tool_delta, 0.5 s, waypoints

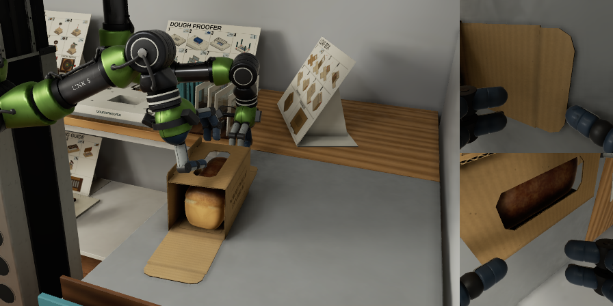R -32 372 865, 53 73 42, 26 -61 75, 46, tips 0 -32 130, 12 31 130, -12 31 131. L 39 517 1168, -11 88 -46, 28 47 84, 47, tips 0 33 129, 12 -31 131, -12 -31 130. Base. Camera 548, 1 40 92, 100 -2 0

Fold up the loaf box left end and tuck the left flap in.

R500501501500500500501t500500500i500500500m500501500 L500500500500500500494t500500500i500508504m500505504 B500500500
